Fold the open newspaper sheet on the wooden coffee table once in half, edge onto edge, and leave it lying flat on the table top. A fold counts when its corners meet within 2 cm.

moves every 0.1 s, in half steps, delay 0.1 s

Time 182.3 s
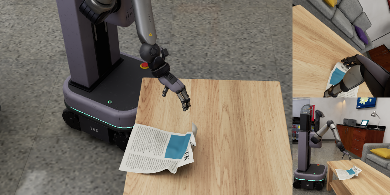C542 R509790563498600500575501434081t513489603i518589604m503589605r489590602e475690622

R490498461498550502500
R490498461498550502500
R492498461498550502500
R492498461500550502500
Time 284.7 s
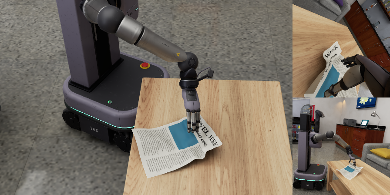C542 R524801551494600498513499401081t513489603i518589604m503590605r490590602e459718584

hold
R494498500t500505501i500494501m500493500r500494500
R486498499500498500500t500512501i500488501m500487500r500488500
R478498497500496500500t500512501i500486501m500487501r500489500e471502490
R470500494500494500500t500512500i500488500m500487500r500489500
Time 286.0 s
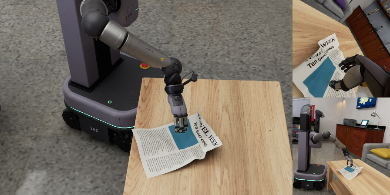C542 R512805549494600497523498403045t513511604i518568606m503568605r490567602e446720581

R482530499500488500500t500504500i500498500m500498500
R488532499500490500500t500499500m500499500
R492528502500492500500t500499500
R496522500500494500500t500499500
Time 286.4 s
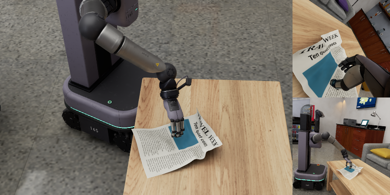C542 R509810548495600497529498404041t513513604i518566606m503566605r490567602e444722580

R498514502
hold
hold
hold
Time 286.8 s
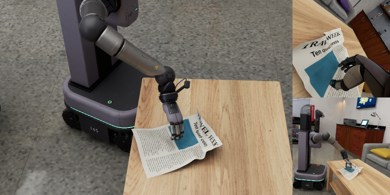C542 R509812548495600497530499405041t513513604i518566606m503566605r490567602e444723579

hold
R500506500t500492500i500508500m500508500r500508500
R500514500500498500500t500483500i500517500m500517500r500516500
R500522500t500478499i500521499m500522500r500521500
R500524502
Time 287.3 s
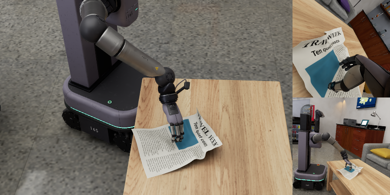C542 R509815548495600497531499405072t513497605i518582606m503582606r490582603e445723579

R502526502i500507498r500508499
R500524502
R500518500
Rr500501500
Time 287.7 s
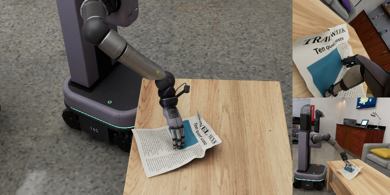C542 R509819548495600497531499405081t513490603i518589604m503589605r490590602e447725579

hold
hold
hold
hold
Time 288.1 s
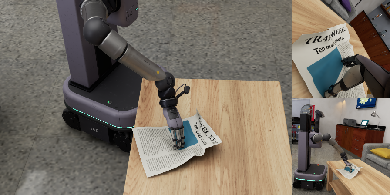C542 R509819548495600496531498405081t513489603i518589604m503589605r490590602e447725579

Rm501501500
Rm501502500
Rt500501500
hold
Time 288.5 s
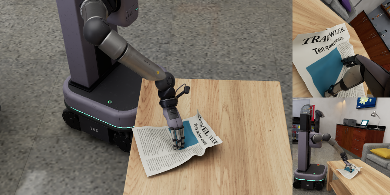C542 R509819548495600496531498405081t513489603i518589604m503589605r490590602e447725579

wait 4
Rt501501500
hold
Rm500501500
hold
R500494502t501502500
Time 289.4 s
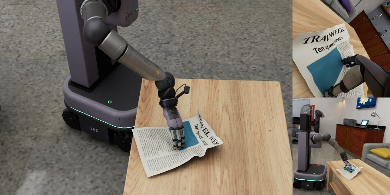C542 R509819548495600496531498405081t513490603i518589604m504591605r490590602e447725579

R500482502
R500462502t500503501
R500444502t499499501m500499500e472482502
R500426500t499498500e466472506
